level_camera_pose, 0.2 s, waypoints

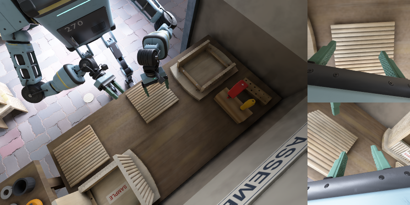R -229 742 317, 69 42 -59, -29 -59 -75, 56. L -26 745 334, 16 94 -31, -93 4 -36, 100. Base. Camera 880, -6 94 33, 100 6 0
R443686329569542441471441425056 L494686333516594469407504464100 B500500500

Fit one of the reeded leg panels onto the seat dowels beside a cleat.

R442687333572535439477430433056 L491689332519593469413502451100
